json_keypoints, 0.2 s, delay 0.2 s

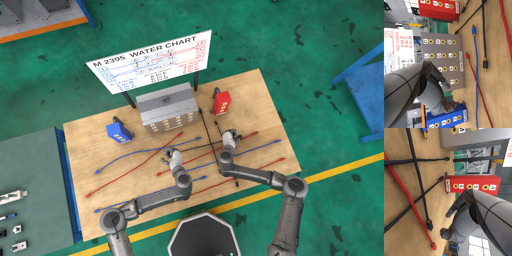R 693 -382 65, 9 -75 -65, 99 12 0, 17, tips 15 27 134, 16 73 135, 7 47 80, -11 43 71. L 694 35 152, 44 62 -65, -82 58 0, 19, tips 14 -25 134, 17 -74 136, 7 -47 80, -11 -43 71. Base. Camera 509 -47 1350, 23 -8 -97, -30 -95 1
{"right": {"points": [681.9, -291.7, 142.9, 674.8, -384.5, 65.0, 711.6, -379.9, 65.0], "thumb": [14.6, 26.6, 134.0], "index": [16.4, 72.6, 135.3], "middle": [6.5, 47.1, 80.1], "ring": [-11.2, 42.9, 71.4]}, "left": {"points": [641.3, -39.4, 230.0, 678.2, 46.3, 152.1, 709.8, 23.8, 152.0], "thumb": [14.4, -25.4, 134.4], "index": [16.6, -73.9, 135.7], "middle": [6.8, -47.0, 80.2], "ring": [-11.2, -43.0, 71.4]}, "base": [0.0, 0.0, 0.000]}

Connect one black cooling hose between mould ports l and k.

{"right": {"points": [695.8, -289.7, 134.1, 677.2, -381.0, 56.7, 711.1, -381.8, 56.8], "thumb": [14.6, 28.9, 134.1], "index": [15.9, 70.4, 135.0], "middle": [6.5, 47.1, 80.7], "ring": [-11.2, 43.9, 71.4]}, "left": {"points": [674.7, -83.7, 172.1, 695.7, 7.3, 95.1, 724.8, -4.8, 95.1], "thumb": [14.8, -32.2, 133.1], "index": [16.4, -67.4, 134.2], "middle": [6.4, -46.7, 80.0], "ring": [-11.2, -44.0, 70.8]}}
